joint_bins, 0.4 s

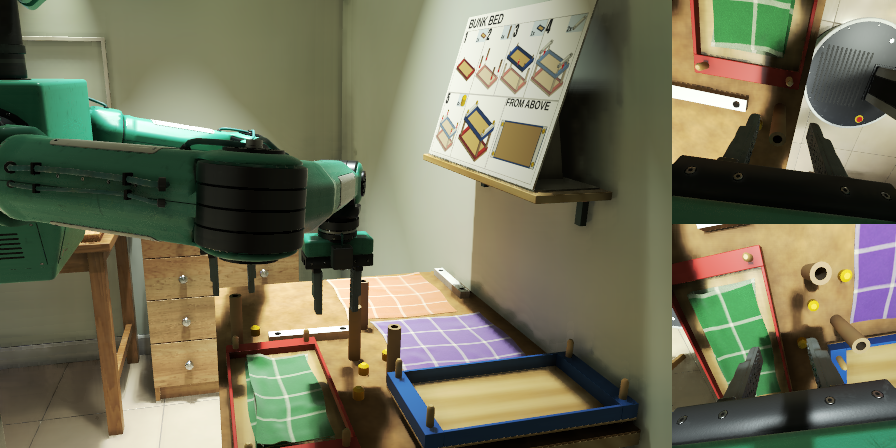R joints 90 39 -97 105 -92 83 -23, 559 -157 143, -1 -1 -100, 100 -1 -1, 50. L joints 79 17 -89 119 79 -93 12, 396 -21 136, 0 0 -100, -100 1 0, 53. Torso joints 626. Base. Camera 361 -998 518, 22 94 -26, 97 -23 0

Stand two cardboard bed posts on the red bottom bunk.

124 95 131 88 129 126 121 126 127 143 128 138 127 129 123 122 128 128 128 128
